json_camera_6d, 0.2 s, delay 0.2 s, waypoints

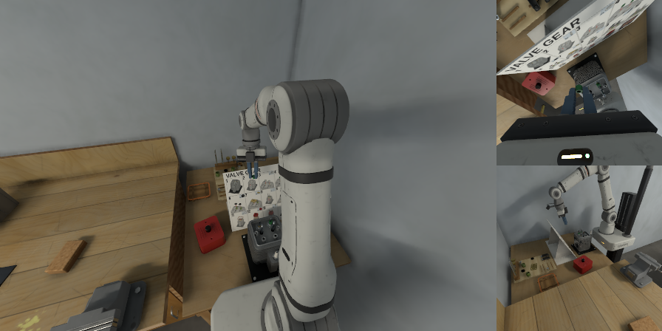R 21 40 687, 7 92 39, 98 2 -21, 13. Base. Camera 785, 0 -77 -64
{"arm": {"position": [0.021, 0.040, 0.687], "rotation": [0.201, -0.397, 0.895, 0.977, 0.018, -0.211], "gripper": 0.013}, "base": [0.000, 0.000, 0.000]}

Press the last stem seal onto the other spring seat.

{"arm": {"position": [0.040, 0.147, 0.637], "rotation": [-0.212, -0.154, 0.965, 0.963, -0.203, 0.179], "gripper": 0.000}, "base": [0.000, 0.000, 0.000]}
